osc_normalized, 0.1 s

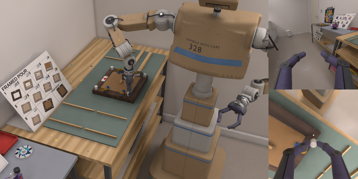R 211 -401 881, 0 0 -100, 82 57 0, 14, tips 0 -15 146, 0 16 146. L 331 180 969, 90 -33 -27, -35 -94 0, 42, tips 0 30 146, 0 -29 147. Base. Camera 1419 192 1937, -72 -33 -61, -42 91 1

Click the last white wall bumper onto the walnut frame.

[0.001, 0.000, -0.005, 0.000, 0.000, 0.000, 1.00, 0.000, 0.000, 0.000, 0.000, 0.000, 0.000, 0.000, 0.000, 0.000, 0.000, 0.000, 0.000, 0.33, 0.000, 0.000, 0.000, 0.000, 0.000, 0.000, 0.000, 0.000, 0.000]
